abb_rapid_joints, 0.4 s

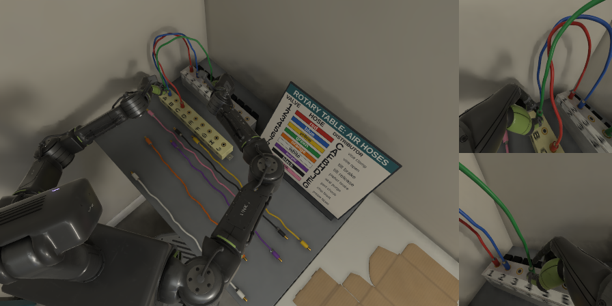R joints 80 19 -93 64 37 -38 117, 731 -39 127, 38 60 -71, 87 -50 4, 10, tips 15 29 125, 15 65 126, 6 44 73, -10 41 65, -21 39 59. L joints 53 27 -54 92 12 -75 114, 656 134 124, 52 -43 -74, -65 -76 0, 2, tips 15 -35 124, 16 -58 126, 7 -45 62, -10 -44 55, -22 -43 50. Torso joints 456. Base. Camera 54 -270 1034, 41 9 -91, 25 -97 1
T_ROB_R: MoveAbsJ [80.5,19.1,-93.0,63.8,36.7,-38.3,117.4], vmax, fine, tool0;
T_ROB_R: g_MoveTo 10.1;
T_ROB_R: Set_thumb [15.3,29.1,124.7];
T_ROB_R: Set_index [15.0,64.8,125.8];
T_ROB_R: Set_middle [6.0,43.6,72.9];
T_ROB_R: Set_ring [-9.6,40.5,65.5];
T_ROB_R: Set_little [-21.3,38.8,59.5];
T_ROB_L: MoveAbsJ [53.4,27.3,-53.8,92.1,12.0,-75.2,113.7], vmax, fine, tool0;
T_ROB_L: g_MoveTo 1.7;
T_ROB_L: Set_thumb [14.8,-34.9,124.3];
T_ROB_L: Set_index [15.7,-58.0,125.6];
T_ROB_L: Set_middle [6.9,-45.3,61.8];
T_ROB_L: Set_ring [-10.5,-43.7,55.1];
T_ROB_L: Set_little [-22.2,-42.5,50.1];
Set_torso [456.3];
Set_base [0.0,0.0,0.0];

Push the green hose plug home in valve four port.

T_ROB_R: MoveAbsJ [80.5,18.4,-93.1,62.6,36.8,-38.2,116.8], vmax, fine, tool0;
T_ROB_R: g_MoveTo 0.0;
T_ROB_R: Set_thumb [15.4,39.1,124.8];
T_ROB_R: Set_index [16.8,52.9,126.0];
T_ROB_R: Set_middle [5.7,43.5,73.8];
T_ROB_R: Set_ring [-9.6,40.5,66.5];
T_ROB_R: Set_little [-21.1,38.9,59.9];
T_ROB_L: g_MoveTo 0.0;
T_ROB_L: Set_thumb [16.6,-52.0,118.7];
T_ROB_L: Set_index [18.8,-40.0,118.6];
T_ROB_L: Set_middle [6.9,-45.3,61.7];
T_ROB_L: Set_ring [-10.0,-43.3,55.4];
T_ROB_L: Set_little [-21.7,-42.6,50.0];
Set_base [-0.1,0.0,0.0];
